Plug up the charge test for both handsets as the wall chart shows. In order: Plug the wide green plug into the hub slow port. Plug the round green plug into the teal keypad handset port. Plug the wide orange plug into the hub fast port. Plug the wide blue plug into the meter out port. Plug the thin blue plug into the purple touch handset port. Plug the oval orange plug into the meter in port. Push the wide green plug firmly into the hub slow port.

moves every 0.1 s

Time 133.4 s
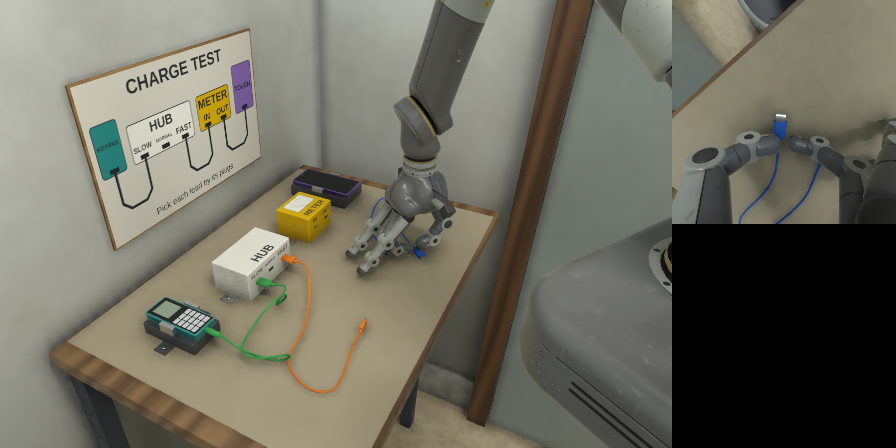C533 R541646452503600501407503462008t500484657i530625657m500515660r470621660e556490407

hold
Rt500498502
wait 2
Rt500495502m500502500
hold
Rt500496503m500501500
Rm500499500
R501501500
R502501500e497501499
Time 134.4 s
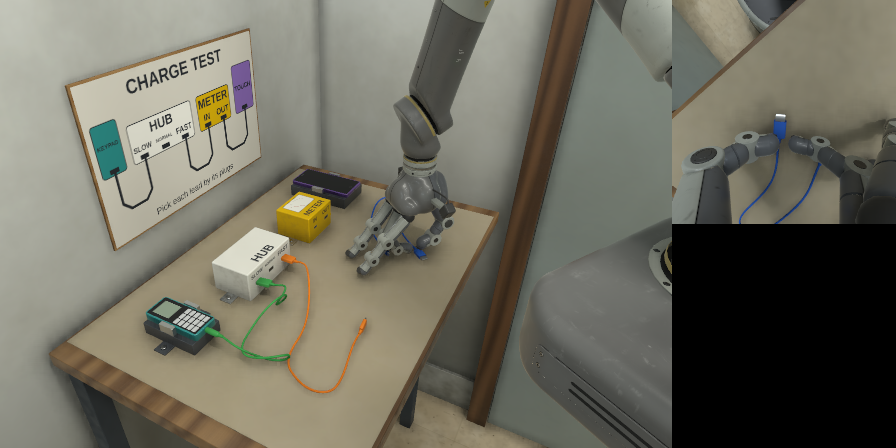C533 R541645452503600501407503462010t500482658i530625657m500516660r470621660e556490407

R504502501e497501500
R505503501e501502502
R505503501e503502503
R504504501
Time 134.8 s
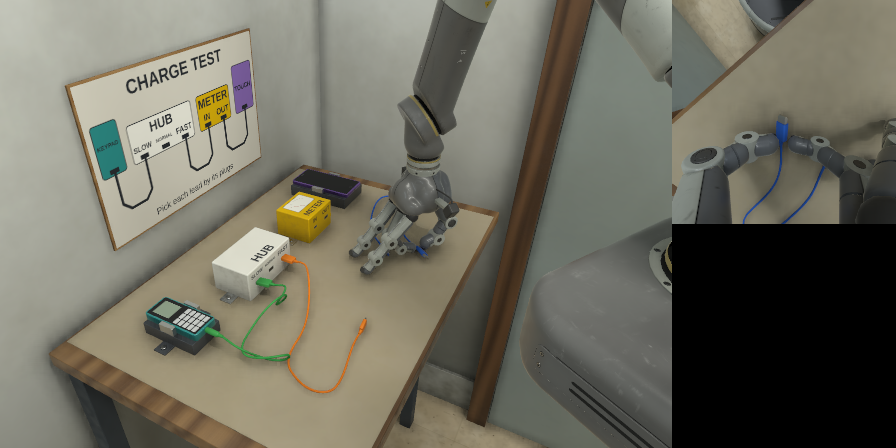C533 R543646453503600501407503462011t500481659i530625657m500515660r470621660e555490407

R502504500498500503500
R502503501496501509500t500501499r500506494
R503502501496501510500t500502499r500503497
R502501501498500506500t500502499
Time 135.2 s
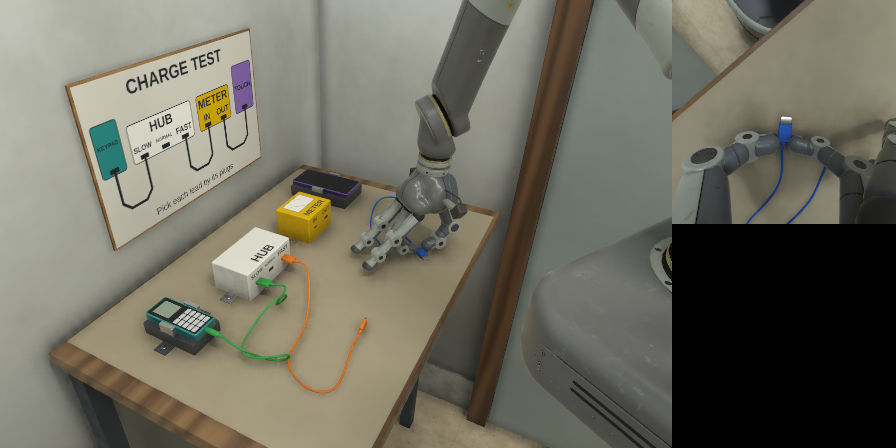C533 R543647453493600497407492463010t500482658i530625657m500516660r470622660e566491412

R499501500
hold
Rr500503497
Rt500503498i500498502m500495497
